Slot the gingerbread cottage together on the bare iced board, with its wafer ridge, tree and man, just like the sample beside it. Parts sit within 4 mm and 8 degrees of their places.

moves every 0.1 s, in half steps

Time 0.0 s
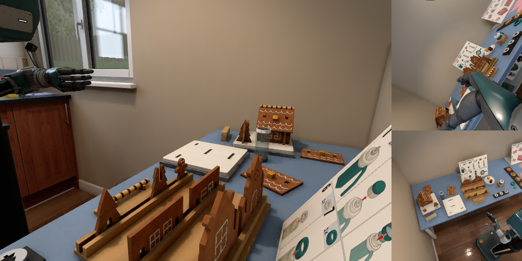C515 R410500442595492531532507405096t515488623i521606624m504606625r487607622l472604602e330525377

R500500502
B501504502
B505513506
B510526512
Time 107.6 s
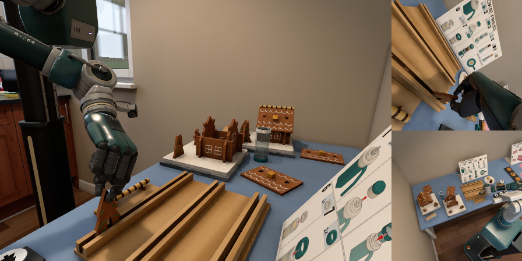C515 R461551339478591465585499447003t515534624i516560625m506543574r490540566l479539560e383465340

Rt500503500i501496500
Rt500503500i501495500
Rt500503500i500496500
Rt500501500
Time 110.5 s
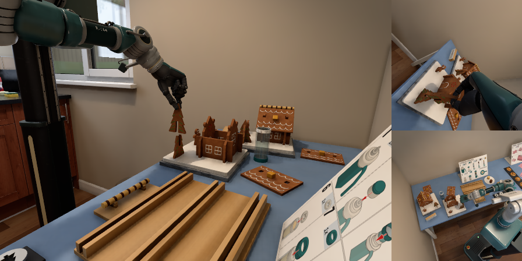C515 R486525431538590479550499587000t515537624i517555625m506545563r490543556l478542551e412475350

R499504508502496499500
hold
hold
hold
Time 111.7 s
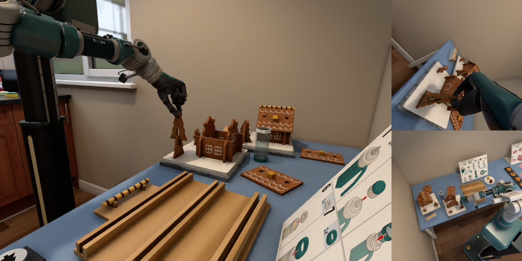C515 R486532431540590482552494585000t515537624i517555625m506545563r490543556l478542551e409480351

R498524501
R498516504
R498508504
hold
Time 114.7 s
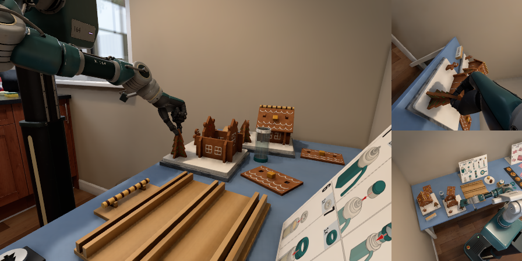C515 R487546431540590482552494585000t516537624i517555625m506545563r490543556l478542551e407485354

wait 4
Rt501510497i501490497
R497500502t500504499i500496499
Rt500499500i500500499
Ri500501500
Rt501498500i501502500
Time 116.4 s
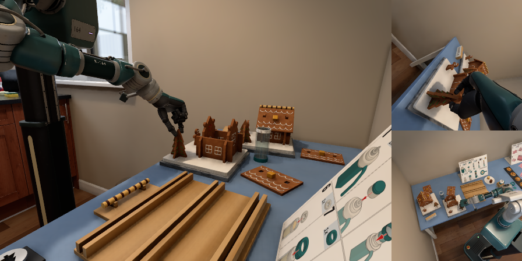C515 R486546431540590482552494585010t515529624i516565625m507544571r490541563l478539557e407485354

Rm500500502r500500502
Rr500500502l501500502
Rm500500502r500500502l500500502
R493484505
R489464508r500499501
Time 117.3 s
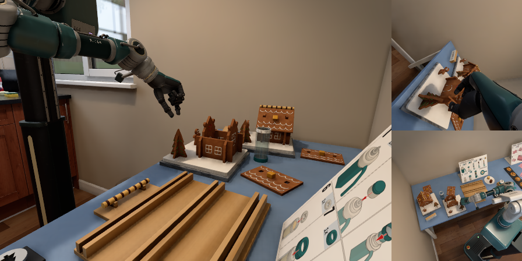C515 R483529432541590482552494585010t515529624i516565625m507543574r490540566l479539560e408480351

R501462502
hold
hold
hold
B501500500
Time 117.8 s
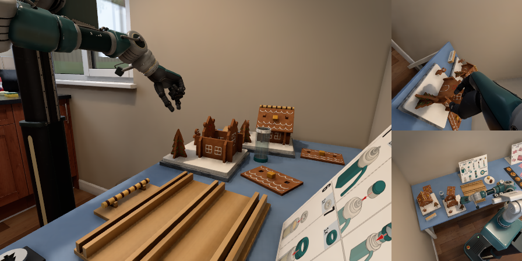C515 R484526432540590482552494585010t515529624i516565625m507543574r490540566l479539560e409478350

R498498504 B505501500
B512502500
B521504501
B529505501
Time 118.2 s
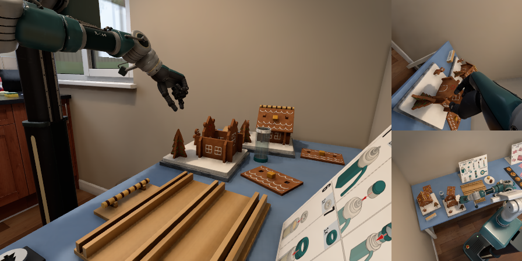C515 R488526433541590482552494585010t515529624i516565625m507543574r490540566l479539560e414478351

B535506501
B540507501
B545508501
B549508501
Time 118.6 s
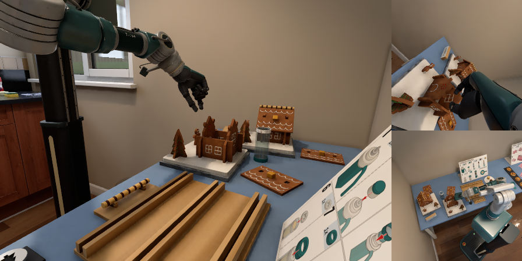C515 R506526434540590482551494586010t515529624i516565625m507543574r490540566l479539560e431478351

B552509501
R498500501 B553509501
B553509501
B553509501
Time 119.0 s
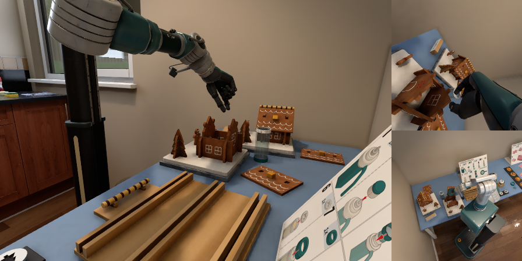C515 R529526434540590482551494586010t515529624i516565625m507543574r490540566l479539560e455478352

B551509501
B547508501
B542507501
B538507501
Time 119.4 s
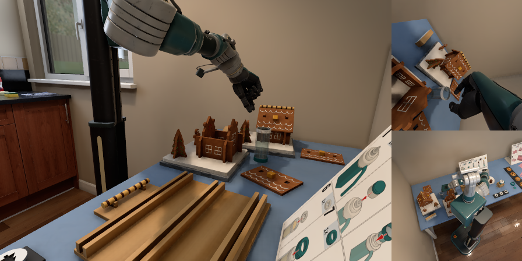C515 R550526436540590482551494586010t515529624i516565625m507543574r490540566l479539560e476478353

B532506501
B525504501
B517503501
B509502500
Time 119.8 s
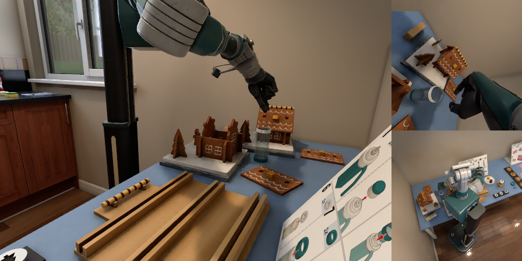C515 R562526436540590482551494586010t515529624i516565625m507543574r490540566l479539560e488478353

hold
hold
hold
hold
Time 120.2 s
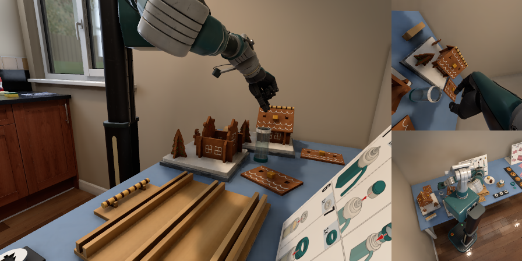C515 R562526436541590482551494586010t515529624i516565625m507543574r490540566l479539560e488478353

hold
R499500503 E507504
E527518
E552535
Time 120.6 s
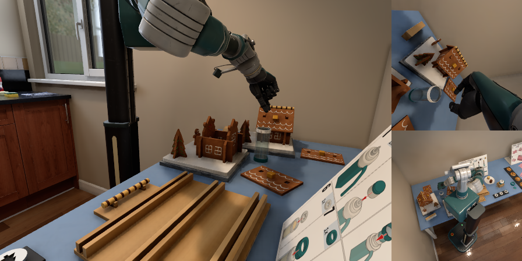C515 R562526436541590482551494586010t515529624i516565625m507543574r490540566l479539560e489478353

E566545
E559539
hold
hold
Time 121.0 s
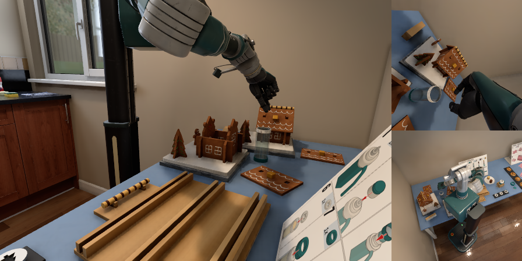C515 R562526436541590482551494586010t515529624i516565625m507543574r490540566l479539560e489478353

hold
hold
hold
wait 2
R501508489500516500500t500494500i500505500
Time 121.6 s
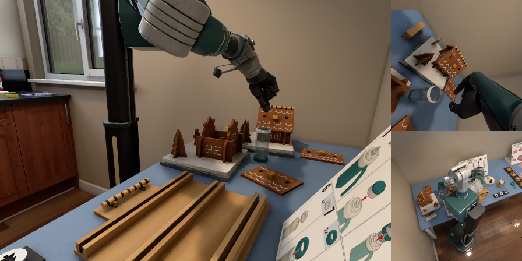C515 R562526436541590482551494586010t515529624i516565625m507543574r490540566l479539560e489478353

R502518474501532502500i500506500
R504528465501548502500
R504534461499560503500
R504536461499564504500
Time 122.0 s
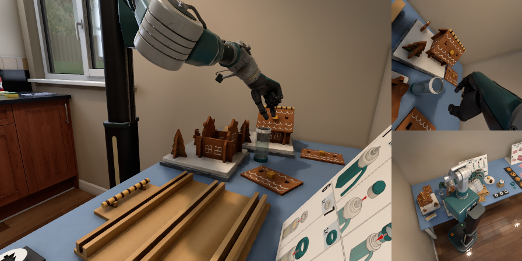C515 R563532428531591471576495565019t515523624i516570625m507543574r490540566l479539560e486485356

R505536463501566504500
R506536465501568502500
R504534465501568502500e508542537
R502534466501566502500e510538539
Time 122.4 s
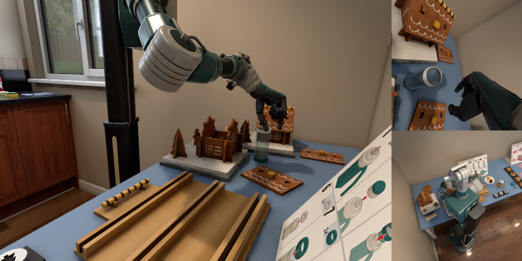C515 R564540420511592463598497520019t515523624i516571625m507543574r490540566l479539560e486494364

R504534465500566500500e511538541
R502538468502568499500e509538543
R502538468502568499500
R500540466503566501500
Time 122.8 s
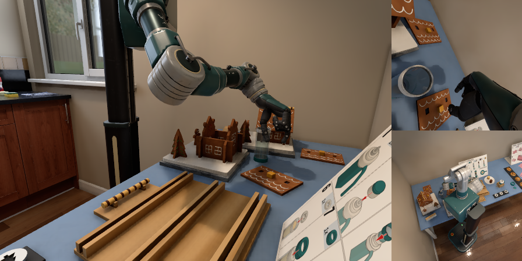C515 R564548412492593465596498471019t515523624i516571625m507543574r490540566l479539560e488502373

R499542465502566499500
R496546466502564499500
R493546471502560499500
R493538479501548497500
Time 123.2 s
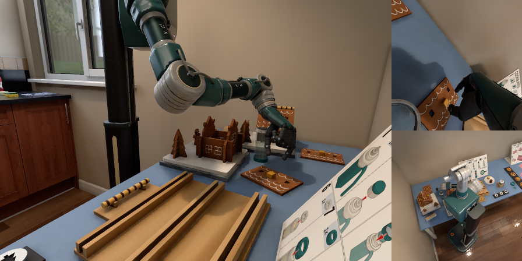C515 R563558405476594476571500430019t515523624i516571625m507543574r490540566l479539560e489509383

R494530487501532497500e504508520
R496516493499516498500
R497506499500506500500
hold
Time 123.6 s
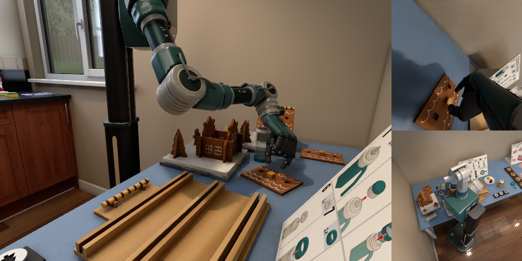C515 R562563403474594480559500419019t515523624i516571625m507543574r490540566l479539560e490510385

hold
hold
R489502497501500496500
R481510491503500495500
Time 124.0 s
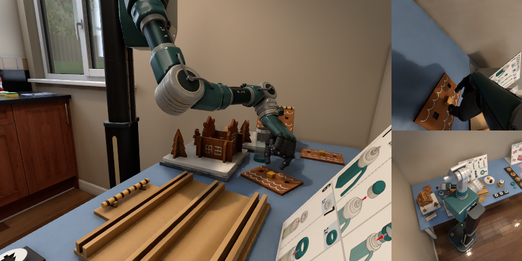C515 R560563402475595481559499419019t515523624i516571625m507543574r490540566l479539560e489510385

R480520490
R485528492501500497500
R491528497
R493524498
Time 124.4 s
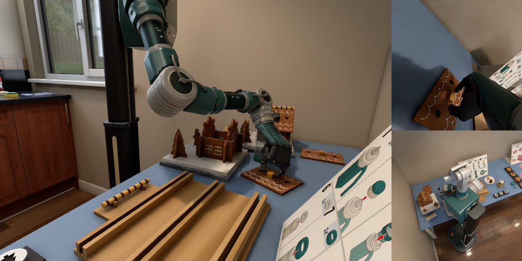C515 R558569400476595482559500419019t515523624i516571625m507543574r490540566l479539560e484511384

R496512501
hold
hold
hold
R503498503t500505500i500496500
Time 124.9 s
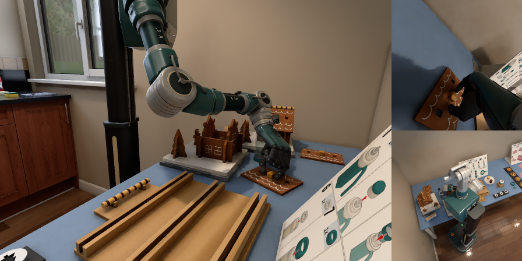C515 R558570400476596482559499419019t515523624i516571625m507543574r490540566l479539560e484511384

R506498505
R506498505t500505500i500495500
Rt500504500i500495500
Rt500504500i500495500
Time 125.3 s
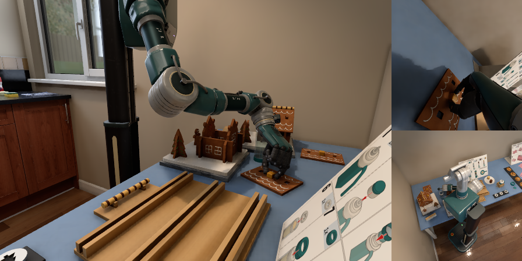C515 R559570401476595482559499419010t515529624i516565625m507543574r490540566l479539560e485511384

Rt500504500i500495500
Rt500499500i500495500
Rt500501499i500498499
Rt500506498i501494498m500500499r500500499l500500499
Rt500512497i501491497m500500497r500500497l501500497
